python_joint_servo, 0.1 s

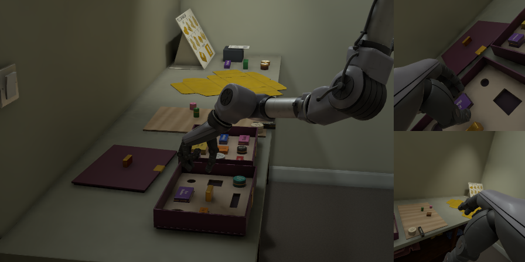R joints -18 10 137 20 -55 21, 432 -227 334, 38 42 -82, 92 -14 36, 96, tips 15 -12 123, 26 105 124, 5 106 125, -16 106 122, -40 102 103. L joints -12 27 88 1 -47 43, 401 497 95, -1 1 -100, -85 -53 0, 35, tips 15 -22 124, 23 -72 125, 5 -72 125, -11 -40 66, -27 -37 59. Torso joints 648. Base. Camera -718 1284 676, 77 -54 -33, -57 -82 0
right.servo_j([-0.315, 0.177, 2.390, 0.345, -0.961, 0.362])
right.gripper.move(0.096)
right.move_thumb(0.015, -0.012, 0.123)
right.move_index(0.026, 0.105, 0.124)
right.move_middle(0.005, 0.106, 0.125)
right.move_ring(-0.016, 0.106, 0.122)
right.move_little(-0.040, 0.102, 0.103)
left.servo_j([-0.205, 0.464, 1.531, 0.017, -0.813, 0.756])
left.gripper.move(0.035)
left.move_thumb(0.015, -0.022, 0.124)
left.move_index(0.023, -0.072, 0.125)
left.move_middle(0.005, -0.072, 0.125)
left.move_ring(-0.011, -0.040, 0.066)
left.move_little(-0.027, -0.037, 0.059)
torso.move(0.648)
base.move(0.000, 0.000, 0.000)

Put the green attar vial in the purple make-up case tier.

right.servo_j([-0.315, 0.180, 2.390, 0.348, -0.960, 0.364])
left.servo_j([-0.075, 0.380, 1.462, 0.018, -0.833, 0.609])
left.move_index(0.022, -0.072, 0.125)
left.move_ring(-0.012, -0.040, 0.065)
